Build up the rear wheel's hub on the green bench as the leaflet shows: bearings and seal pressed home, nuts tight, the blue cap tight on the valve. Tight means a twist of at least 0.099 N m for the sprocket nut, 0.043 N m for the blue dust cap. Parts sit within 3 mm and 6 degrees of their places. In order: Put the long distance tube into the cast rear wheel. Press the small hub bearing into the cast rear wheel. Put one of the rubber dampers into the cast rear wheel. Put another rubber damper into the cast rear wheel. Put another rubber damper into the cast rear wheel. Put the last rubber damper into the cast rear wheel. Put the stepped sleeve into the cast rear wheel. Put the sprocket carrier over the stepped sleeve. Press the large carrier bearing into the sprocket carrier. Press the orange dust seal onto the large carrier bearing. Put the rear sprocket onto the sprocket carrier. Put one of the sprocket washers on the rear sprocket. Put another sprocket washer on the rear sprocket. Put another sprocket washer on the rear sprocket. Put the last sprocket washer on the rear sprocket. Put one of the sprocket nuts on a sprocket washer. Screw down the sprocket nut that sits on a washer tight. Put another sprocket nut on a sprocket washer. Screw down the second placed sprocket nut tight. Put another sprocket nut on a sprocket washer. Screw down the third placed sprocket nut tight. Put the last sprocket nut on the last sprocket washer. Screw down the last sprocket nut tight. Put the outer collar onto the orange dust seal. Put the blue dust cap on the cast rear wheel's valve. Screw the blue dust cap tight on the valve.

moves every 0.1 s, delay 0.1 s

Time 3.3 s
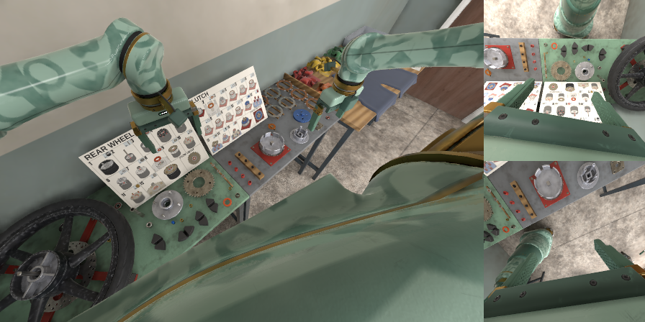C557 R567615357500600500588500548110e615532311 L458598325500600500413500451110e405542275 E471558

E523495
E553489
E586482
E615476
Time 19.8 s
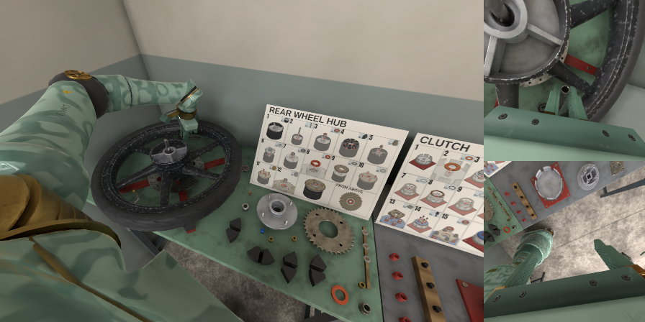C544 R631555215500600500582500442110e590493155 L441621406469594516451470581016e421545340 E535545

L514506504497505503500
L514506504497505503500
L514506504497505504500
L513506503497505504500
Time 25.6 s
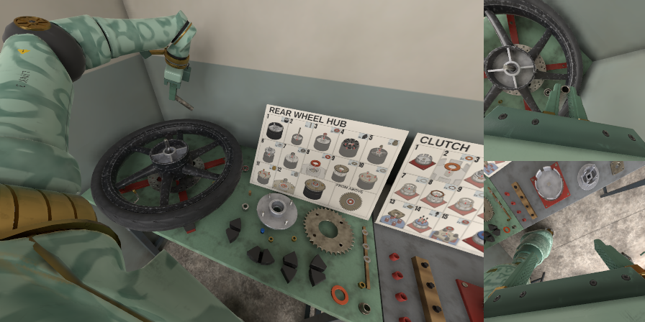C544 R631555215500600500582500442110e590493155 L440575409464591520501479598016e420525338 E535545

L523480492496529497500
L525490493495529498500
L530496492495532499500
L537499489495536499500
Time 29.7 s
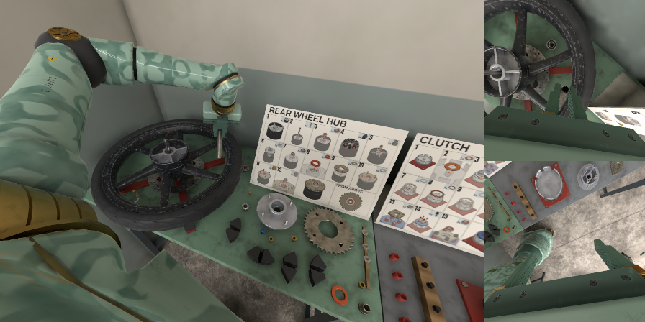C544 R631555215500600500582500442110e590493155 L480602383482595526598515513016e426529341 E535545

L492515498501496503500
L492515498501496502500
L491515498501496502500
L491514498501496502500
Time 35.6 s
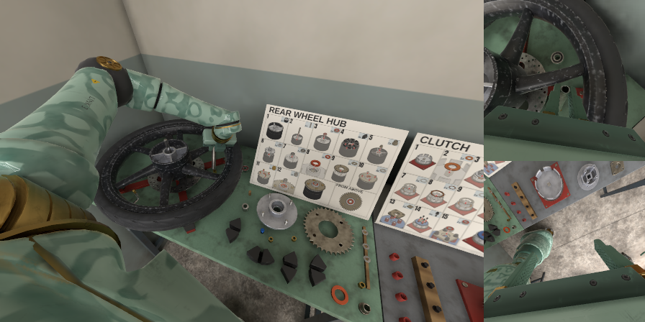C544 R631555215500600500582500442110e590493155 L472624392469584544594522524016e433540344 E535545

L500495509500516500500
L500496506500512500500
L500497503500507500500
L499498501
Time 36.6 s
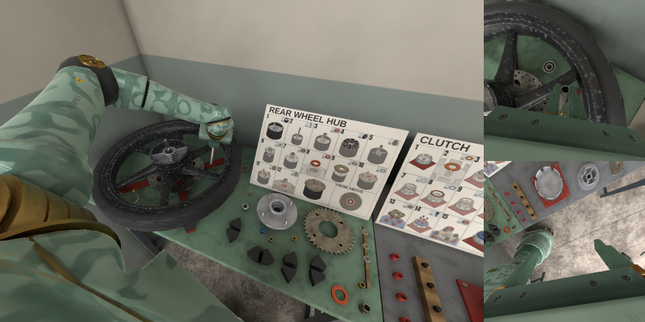C544 R631555215500600500582500442110e590493155 L472622396479584550598522503016e427539342 E535545

L508472500498511499500
L515461501497518498500
L523460501494529497500
L530464499491538497500
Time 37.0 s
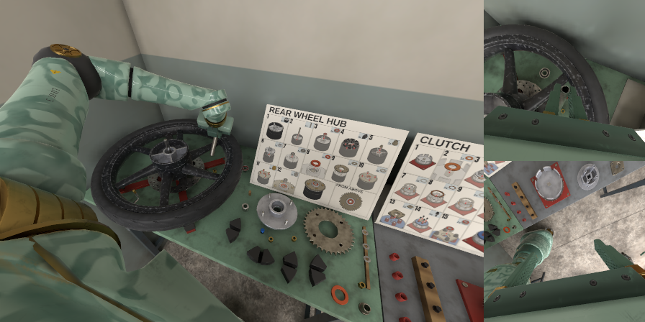C544 R631555215500600500582500442110e590493155 L477608396493586550596519480016e422535340 E535545

L532473497490542498500
L532482495490544498500
L532490493490545499500
L530496491490545500500
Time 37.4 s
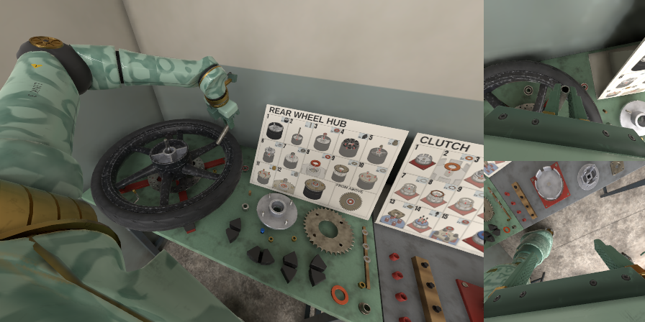C544 R631555215500600500582500442110e590493155 L491598394522593531564510424016e419532338 E535545

L527499488489545502500
L524502485489545504500
L522503484490545505500
L519503484491545506500
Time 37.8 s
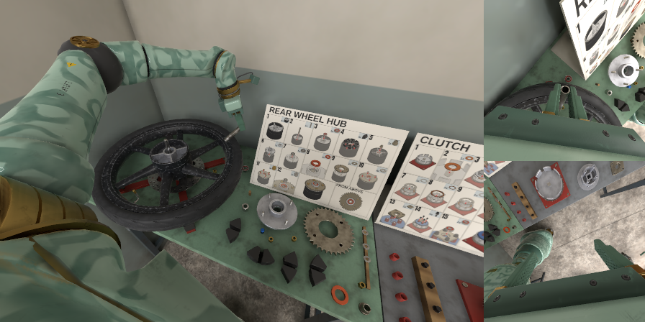C544 R631554215500600500582500442110e590493155 L503598389527596496501496400016e432532343 E535545

L515503483492545508500
L512504483493545509500
L508505485494543510500
L505506487496542511500
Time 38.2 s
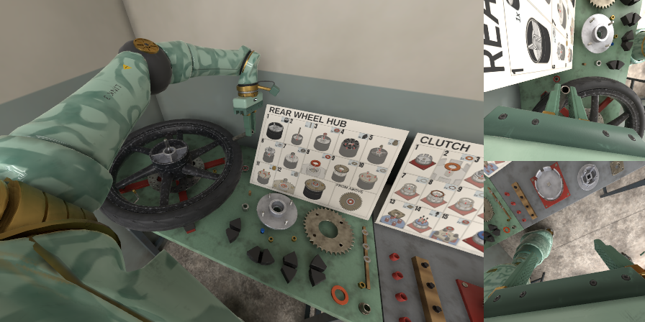C544 R631555215500600500582500442110e590493155 L509600381505596473440481422016e455534345 E535545

L501509488497543513500
L498512490498543513500e534510492
L497516493500541513500e523511494
L496521495501538512500e517507495
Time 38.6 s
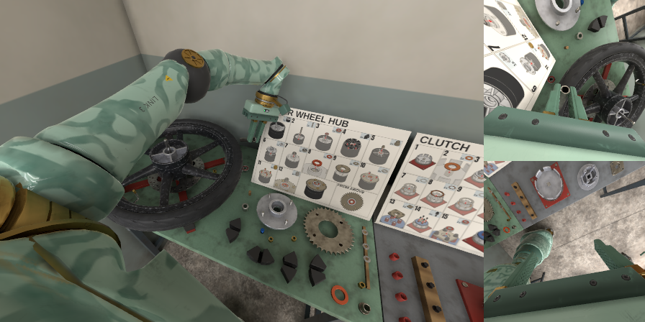C544 R631555215500600500582500442110e590493155 L510604377471593476410465473016e473536341 E535545

L496523497501530509500
L497523499501521506500
L498518500501513503500
L498512500501507502500
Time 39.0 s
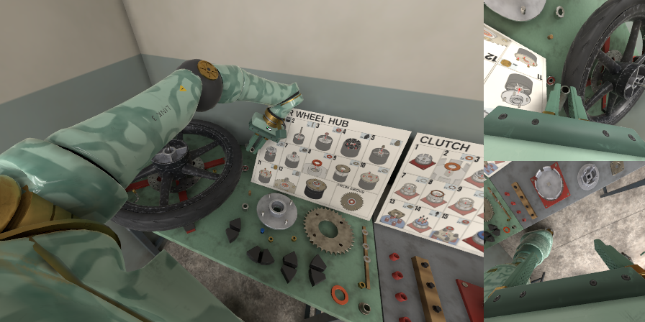C544 R631554215500600500582500442110e590493155 L508615376453588493412454509016e479540340 E535545

L499506500
hold
hold
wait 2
L500503495498500500500
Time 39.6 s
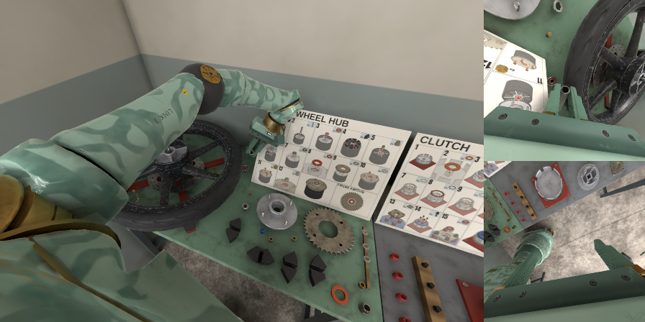C544 R631554215500600500582500442110e590493155 L508617376452588496413453512016e480542339 E535545

L500507490497500500500
L501508487497500501500
L501508485497499502500
L502506483499497502500
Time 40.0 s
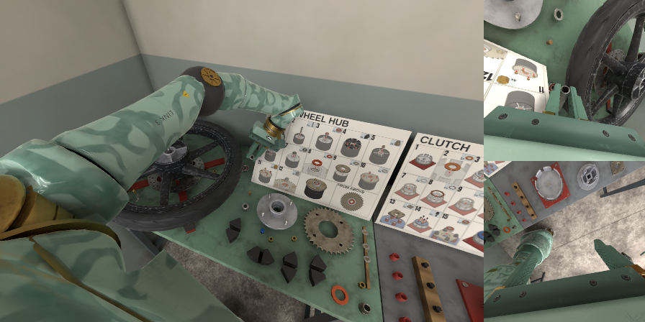C544 R631554215500600500582500442110e590493155 L509620371451587492413453514016e480543339 E535545

L502503483501496503500
L501503485501496503500
L501504487501496502500
L500507493502498500500
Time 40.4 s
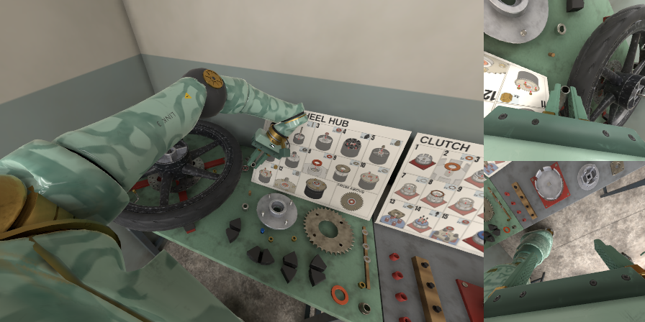C544 R631554215500600500582500442110e590493155 L509622365448585490414449509016e480544339 E535545

L498510499502500498500
L496512501502500498500
L496513502502500498500
L497513502503501497500
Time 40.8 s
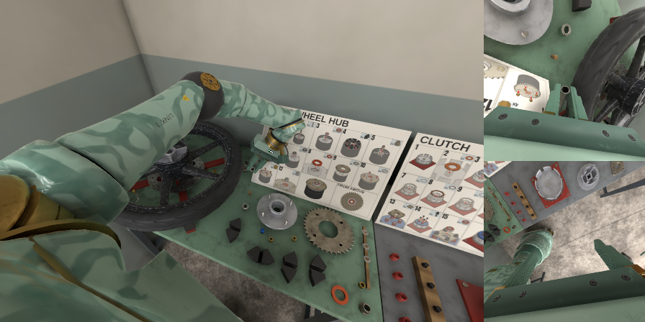C544 R631554215500600500582500442110e590493155 L508627364450586492413450506016e479545340 E535545

L497512502
L498509502502500498500
L499507501
L499506500
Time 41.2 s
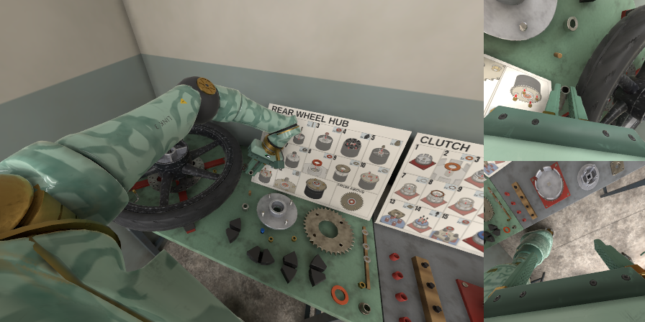C544 R631554215500600500582500442110e590493155 L508632365453588495412453505016e477548340 E535545

L499504500
L500502500
hold
hold
hold
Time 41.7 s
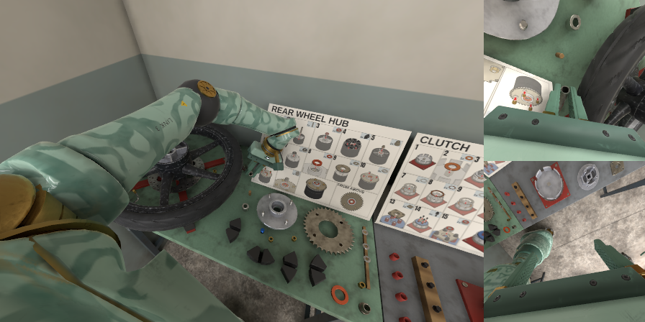C544 R631554215500600500582500442110e590493155 L507634365453588495412453505016e477549340 E535545

hold
L499500497499500500500
L498499495
L499498494498499500500
L499498492498498499500
L499498489497497499500
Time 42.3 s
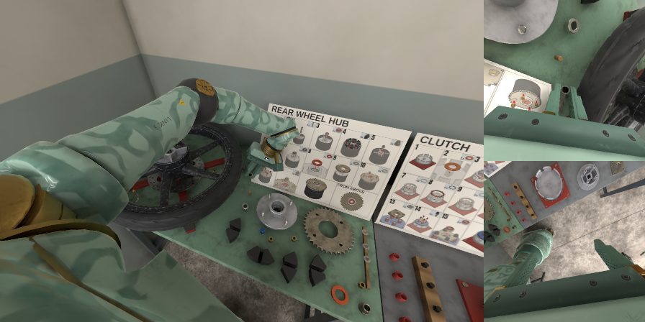C544 R631554215500600500582500442110e590493155 L507633363453588494412453505016e476549341 E535545

L499498486496496499500
L498499485498496500500
L498500486499497500500
L498500486
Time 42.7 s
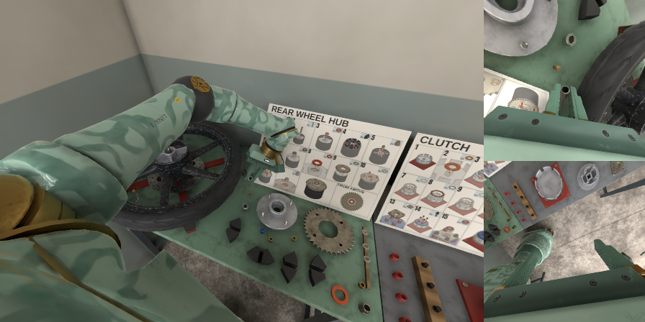C544 R631554215500600500582500442110e590493155 L507633358454588489411454502016e473548342 E535545

L498500486
L498500486
L498500486
L499500486
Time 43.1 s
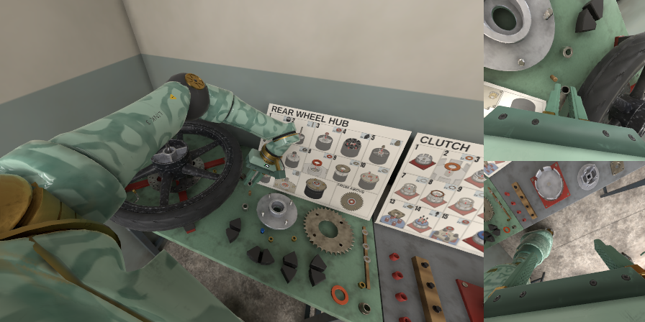C544 R631554215500600500582500442110e590493155 L506633352454588488411454501016e471547342 E535545

L499500486
L499500486
L499500486
L500500486
